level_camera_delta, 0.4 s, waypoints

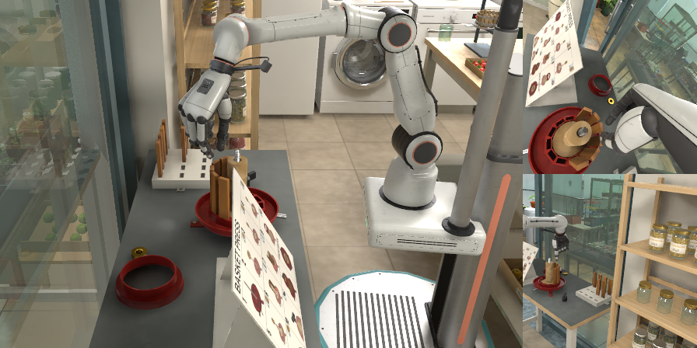R -104 636 1258, 9 99 10, -64 14 -76, 7, tips 21 46 177, 22 87 178, 9 62 105, -14 57 94, -30 55 85. Base. Camera 870, 1 49 87, 100 -2 0

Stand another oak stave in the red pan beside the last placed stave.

R441519652497546504501t500500500i500499500m500500500r500500500l500500499 B500500500
